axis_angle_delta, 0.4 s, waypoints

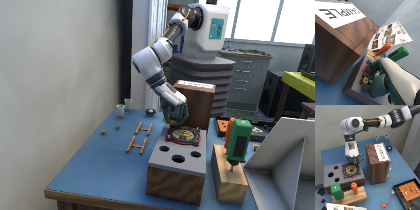R 512 -486 139, 0 0 -100, 64 77 0, 16, tips 15 31 125, 24 63 125, 6 62 125, -10 40 66, -22 39 59. Base. Camera 1092 -833 456, -84 41 -36, 41 91 7

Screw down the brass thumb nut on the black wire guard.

position: -0.1 0.0 -0.3; rotation: -0.02 0.01 -1.00 25.4; gripper: 0.0; thumb: 0.2 1.9 -0.6; index: -0.2 -0.8 -0.2; middle: 0.0 -0.9 -0.3; ring: 0.0 0.0 -0.2; little: 0.1 0.0 -0.2
base: 0.0 0.0 0.0
